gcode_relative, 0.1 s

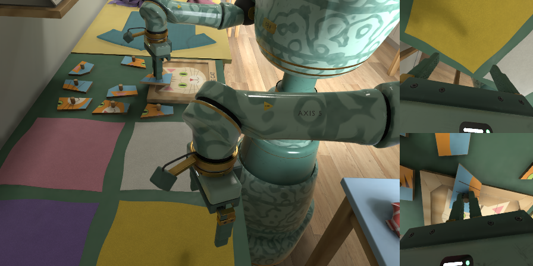R 381 -235 805, 1 -1 -100, 12 -99 2, 12. L 438 351 864, -1 0 -100, 0 -100 0, 110. Base. Camera 581 631 1307, -30 -70 -65, -94 35 5

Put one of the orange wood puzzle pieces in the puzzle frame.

T1 G91 G1 X-7.5 Y11.1 Z1.0 A0.4 B0.3 C0.2 S7.6
